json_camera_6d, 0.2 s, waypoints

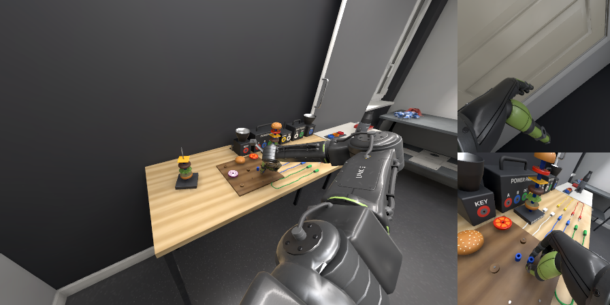R 184 91 800, -24 67 71, 72 -37 59, 3, tips 15 32 124, 16 57 126, 7 43 70, -10 41 62, -21 40 56. L -518 58 -8, -58 -52 63, 79 -17 58, 96, tips 15 12 123, 21 -106 124, 4 -106 125, -13 -107 122, -28 -104 102. Base. Head -50 31. Camera 520, 0 -86 -52
{"right": {"position": [0.184, 0.091, 0.800], "rotation": [-0.658, -0.645, 0.388, 0.715, -0.374, 0.590], "gripper": 0.003, "thumb": [0.015, 0.032, 0.124], "index": [0.016, 0.057, 0.126], "middle": [0.007, 0.043, 0.070], "ring": [-0.010, 0.041, 0.062], "little": [-0.021, 0.040, 0.056]}, "left": {"position": [-0.518, 0.058, -0.008], "rotation": [0.196, -0.835, -0.513, 0.793, -0.172, 0.584], "gripper": 0.096, "thumb": [0.015, 0.012, 0.123], "index": [0.021, -0.106, 0.124], "middle": [0.004, -0.106, 0.125], "ring": [-0.013, -0.107, 0.122], "little": [-0.028, -0.104, 0.102]}, "base": [0.000, 0.000, 0.000], "head": [-0.877, 0.543]}

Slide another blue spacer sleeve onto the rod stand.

{"right": {"position": [0.178, 0.071, 0.787], "rotation": [-0.663, -0.643, 0.383, 0.709, -0.377, 0.596], "gripper": 0.000, "thumb": [0.015, 0.035, 0.123], "index": [0.016, 0.054, 0.125], "middle": [0.007, 0.043, 0.070], "ring": [-0.010, 0.041, 0.062], "little": [-0.021, 0.040, 0.056]}, "left": {"position": [-0.518, 0.058, -0.008], "rotation": [0.196, -0.835, -0.514, 0.793, -0.173, 0.584], "gripper": 0.096, "thumb": [0.015, 0.012, 0.123], "index": [0.021, -0.106, 0.124], "middle": [0.004, -0.106, 0.125], "ring": [-0.013, -0.107, 0.122], "little": [-0.028, -0.104, 0.102]}, "base": [0.000, 0.000, 0.000], "head": [-0.875, 0.544]}
